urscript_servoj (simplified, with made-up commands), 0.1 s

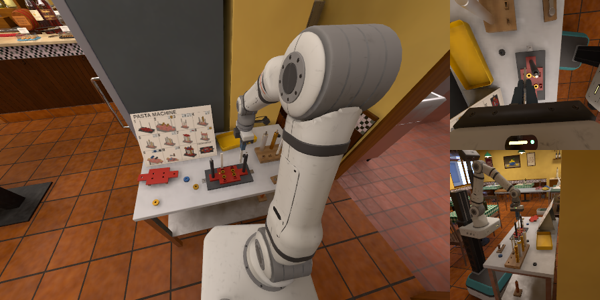R joints -6 13 119 0 48 -94, 484 43 197, 0 -1 -100, -99 -17 0, 5. Torso joints 532. Base. Camera 2 147 721, 66 -3 -75, -4 -100 0
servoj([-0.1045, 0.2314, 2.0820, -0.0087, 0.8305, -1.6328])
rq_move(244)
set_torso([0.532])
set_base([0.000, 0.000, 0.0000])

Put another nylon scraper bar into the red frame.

servoj([-0.2123, 0.1649, 2.1648, 0.0000, 0.8160, -1.5309])
rq_move(255)
set_base([0.000, 0.000, 0.0001])
